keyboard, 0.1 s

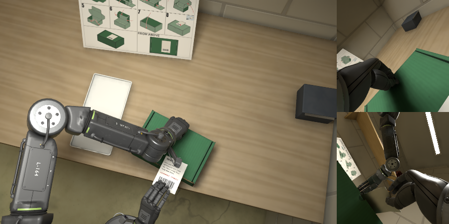R -21 1096 127, 57 20 80, -8 -95 29, 15, tips 12 25 104, 18 52 106, 3 53 106, -10 52 102, -23 54 92. L 44 1128 301, 6 100 7, -62 9 -78, 0, tips 11 -43 101, 18 -37 104, 3 -41 104, -11 -42 102, -23 -44 92. Base. Camera 2043, 0 95 32, 100 0 0

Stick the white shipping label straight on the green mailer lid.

R> d1 f1 x1 L> a3 r3 s7 thumb -1 3 2 index 1 -2 2 middle 0 -1 1
